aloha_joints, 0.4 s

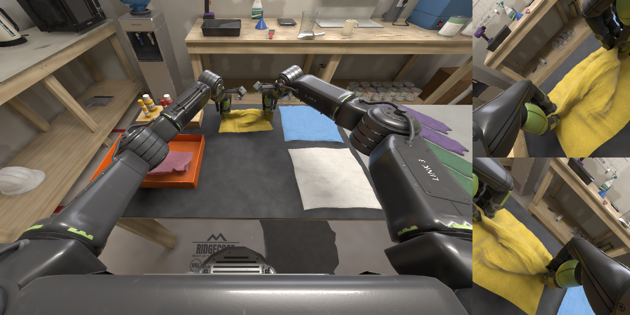R joints 85 20 -87 52 -108 52 -155, 708 -132 54, 1 3 -100, 98 20 1, 0, tips 13 37 125, 17 51 125, 3 50 126, -13 47 122, -28 49 109. L joints 72 4 -55 44 40 -63 21, 707 43 42, 2 -1 -100, -98 22 -2, 0, tips 16 -34 123, 22 -46 124, 5 -45 124, -12 -47 122, -28 -49 109. Torso joints 353. Base. Head 0 52. Camera 100 -1 494, 61 0 -79, 0 -100 0
[1.257, 0.065, -0.954, 0.775, 0.696, -1.094, 0.374, 0.00, 0.016, -0.034, 0.123, 0.022, -0.046, 0.124, 0.005, -0.045, 0.124, -0.012, -0.047, 0.122, -0.028, -0.049, 0.109, 1.478, 0.349, -1.522, 0.899, -1.893, 0.907, -2.699, 0.00, 0.013, 0.037, 0.125, 0.017, 0.051, 0.125, 0.003, 0.050, 0.126, -0.013, 0.047, 0.122, -0.028, 0.049, 0.109, 0.353, 0.000, 0.000, 0.000, 0.000, 0.909]

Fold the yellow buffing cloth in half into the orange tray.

[1.297, 0.087, -0.934, 0.850, 0.706, -1.187, 0.392, 0.00, 0.017, -0.051, 0.118, 0.020, -0.037, 0.120, 0.004, -0.042, 0.123, -0.013, -0.048, 0.122, -0.028, -0.049, 0.109, 1.533, 0.396, -1.514, 0.996, -1.877, 0.973, -2.692, 0.01, 0.017, 0.063, 0.116, 0.019, 0.036, 0.120, 0.004, 0.043, 0.123, -0.013, 0.048, 0.122, -0.028, 0.049, 0.109, 0.353, 0.000, 0.000, 0.000, 0.002, 0.909]
